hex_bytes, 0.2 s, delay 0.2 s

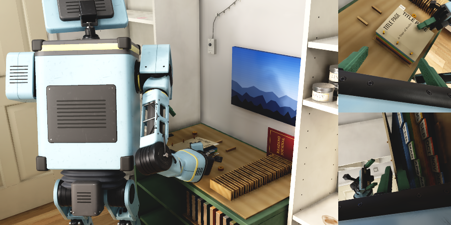R 77 731 1513, -16 14 98, 9 99 -13, 12. L -34 640 1678, 63 70 -35, -48 -1 -88, 110. Base. Camera 817, -1 34 94, 100 4 0

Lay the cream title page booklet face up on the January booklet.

7428016C48086FE801E37800800800800800800000800800800
